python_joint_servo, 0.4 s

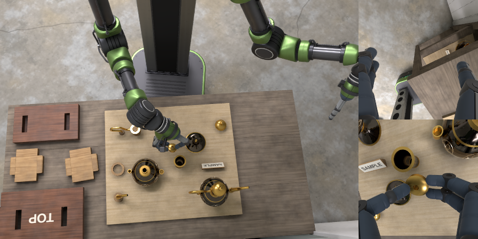R joints -26 8 104 38 -72 111, 531 74 116, 33 18 -93, 2 -98 -18, 22, tips 0 -21 128, 12 19 129, -12 18 130. L joints 73 23 95 44 -110 98, 304 701 162, 5 12 -99, 91 -42 0, 126, tips 0 75 145, 12 -74 147, -12 -74 147. Torso joints 666. Base. Camera 769 84 1388, -27 1 -96, -7 100 3
right.servo_j([-0.455, 0.132, 1.811, 0.659, -1.264, 1.937])
right.gripper.move(0.022)
right.move_thumb(0.000, -0.021, 0.128)
right.move_index(0.012, 0.019, 0.129)
right.move_middle(-0.012, 0.018, 0.130)
left.servo_j([1.276, 0.407, 1.650, 0.766, -1.925, 1.706])
left.gripper.move(0.126)
left.move_thumb(0.000, 0.075, 0.145)
left.move_index(0.012, -0.074, 0.147)
left.move_middle(-0.012, -0.074, 0.147)
torso.move(0.666)
base.move(0.000, 0.000, 0.000)

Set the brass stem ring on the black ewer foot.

right.servo_j([-0.580, 0.230, 1.605, 0.749, -1.244, 2.099])
right.gripper.move(0.008)
right.move_thumb(0.000, -0.010, 0.123)
right.move_index(0.012, 0.010, 0.125)
right.move_middle(-0.012, 0.010, 0.125)
left.servo_j([1.276, 0.406, 1.652, 0.766, -1.926, 1.706])
